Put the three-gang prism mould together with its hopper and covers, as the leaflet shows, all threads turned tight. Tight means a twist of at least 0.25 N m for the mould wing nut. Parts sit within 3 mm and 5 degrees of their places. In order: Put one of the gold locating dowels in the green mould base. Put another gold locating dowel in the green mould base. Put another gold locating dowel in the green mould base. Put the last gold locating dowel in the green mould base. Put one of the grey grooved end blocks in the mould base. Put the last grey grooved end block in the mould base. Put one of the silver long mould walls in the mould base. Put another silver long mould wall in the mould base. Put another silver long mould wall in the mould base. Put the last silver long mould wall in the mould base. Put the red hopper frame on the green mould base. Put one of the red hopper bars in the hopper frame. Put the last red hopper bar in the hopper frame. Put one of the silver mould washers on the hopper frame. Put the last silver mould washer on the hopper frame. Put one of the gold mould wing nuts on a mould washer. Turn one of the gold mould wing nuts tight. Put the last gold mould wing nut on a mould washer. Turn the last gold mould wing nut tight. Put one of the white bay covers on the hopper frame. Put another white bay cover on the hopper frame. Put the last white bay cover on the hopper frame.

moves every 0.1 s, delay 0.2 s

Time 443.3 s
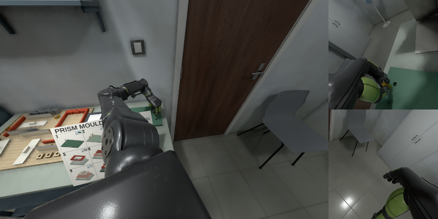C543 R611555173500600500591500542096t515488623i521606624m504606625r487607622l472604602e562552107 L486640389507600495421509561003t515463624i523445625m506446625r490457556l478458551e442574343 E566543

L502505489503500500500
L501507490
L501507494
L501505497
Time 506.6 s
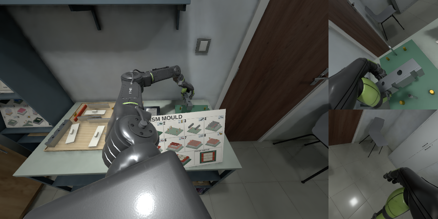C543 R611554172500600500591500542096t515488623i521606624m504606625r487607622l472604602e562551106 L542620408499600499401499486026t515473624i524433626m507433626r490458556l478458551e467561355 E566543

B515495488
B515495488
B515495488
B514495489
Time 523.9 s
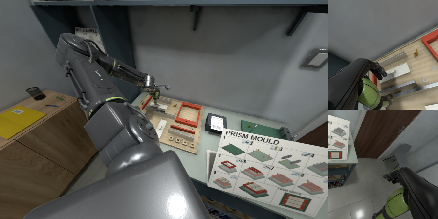C543 R611554173500600500591500542096t515488623i521606624m504606625r487607622l472604602e563551107 L488619399501600501488501401044t515482624i523424626m506424626r490460566l479461559e436526336 E566543

L484500497500487500500
L479501496500484500500
L477500496500483500500
L478500496500482500500
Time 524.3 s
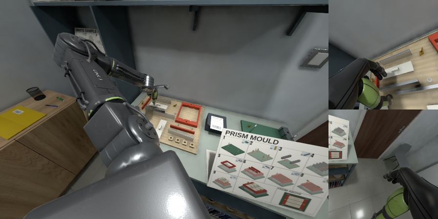C543 R612554173500600500591500542096t515488623i521606624m504606625r487607622l472604602e563551107 L482619398501600501503501400044t515482624i523424626m506424626r490460566l479461559e434525335 E566543

L478502496500482501500
L478502496500482501500
L477502496500482500500
L477502497500482500500
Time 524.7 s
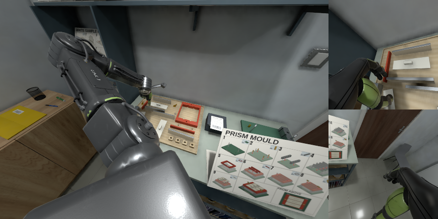C543 R611554173500600500591500542096t515488623i521606624m504606625r487607622l472604602e563551107 L471620397500600501534501406044t515482624i523424626m506424626r490460566l479461559e433525333 E566543

L477502497500481500500
L477503496499482500500
L477504496499482501500
L478505496500482501500
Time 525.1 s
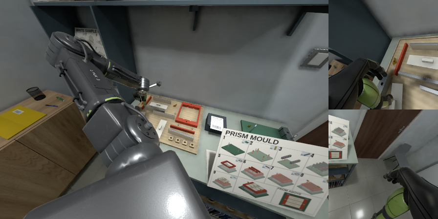C543 R612554173500600500591500542096t515488623i521606624m504606625r487607622l472604602e563551107 L460621395501600501559500419044t515482624i523424626m506424626r490460566l479461559e433525333 E566543

L478506496500482500500
L478506497500482500500
L478507497500482500500
L477508496500482501500
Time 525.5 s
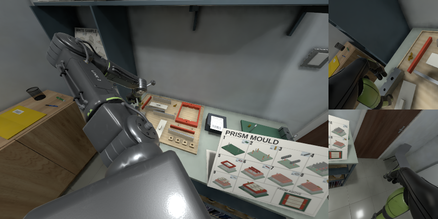C543 R611554173500600500591500542096t515488623i521606624m504606625r487607622l472604602e563551107 L451624394500600501577500436044t515482624i523424626m506424626r490460566l479461559e433526334 E566543

L479512496500483500500
L481517497500485500500
L489520498500491500500
L496518499499496501500
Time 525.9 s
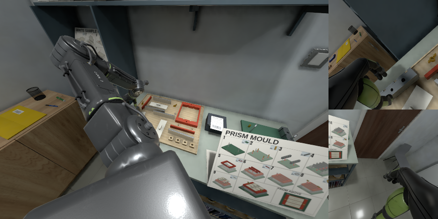C543 R612554173500600500591500542096t515488623i521606624m504606625r487607622l472604602e563551107 L440630392500600501592500461044t515482624i523424626m506424626r490460566l479461559e434529336 E566543

L500511500
hold
hold
L500498499
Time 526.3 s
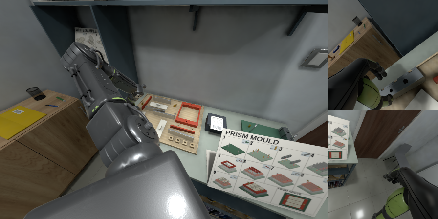C543 R612554173500600500591500542096t515488623i521606624m504606625r487607622l472604602e563551107 L439636392500600500593500464044t515482624i523424626m506424626r490460566l479461559e436532339 E566543

hold
hold
Le495503497
Le490509495
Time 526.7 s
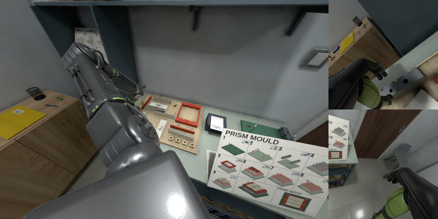C543 R612554173500600500591500542096t515488623i521606624m504606625r487607622l472604602e563551107 L439635392499600500593500464044t515482624i523424626m506424626r490460566l479461559e436532339 E566543

Le487512493
Le488512493
Le488514493
Le487516492
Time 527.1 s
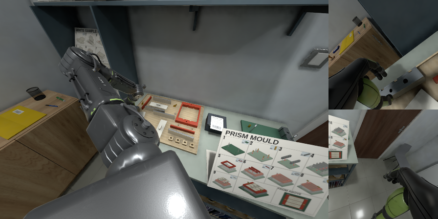C543 R612554173500600500591500542096t515488623i521606624m504606625r487607622l472604602e563551107 L439636392500600500593500464044t515482624i523424626m506424626r490460566l479461559e431536336 E566543

Le488516492
Le489516492
Le490516492
Le490517491
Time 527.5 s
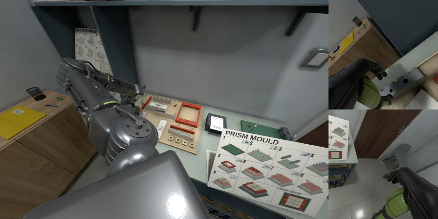C543 R612554173500600500591500542096t515488623i521606624m504606625r487607622l472604602e563551107 L439636392500600500593500464044t515482624i523424626m506424626r490460566l479461559e426544333 E566543

Le491520492
L500498500e491520491
Re500500500 Le493519491
Le493523490
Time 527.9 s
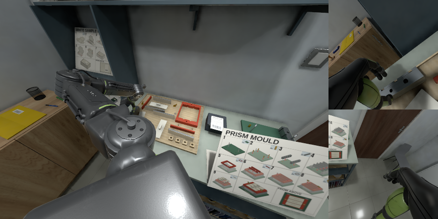C543 R612554173500600500591500542096t515488623i521606624m504606625r487607622l472604602e563551107 L439636392500600500593500464044t515482624i523424626m506424626r490460566l479461559e422552329 E566543

Le495522492
L501500499e497516494
Le498509496
hold
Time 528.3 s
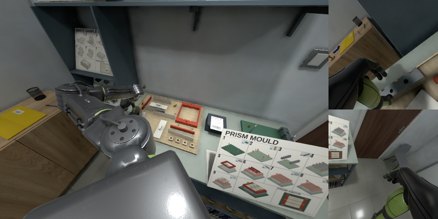C543 R611554173500600500591500542096t515488623i521606624m504606625r487607622l472604602e563551107 L439635392500600500593500464044t515482624i523424626m506424626r490460566l479461559e420560325 E566543

hold
hold
L501507498501499499500
L501516497
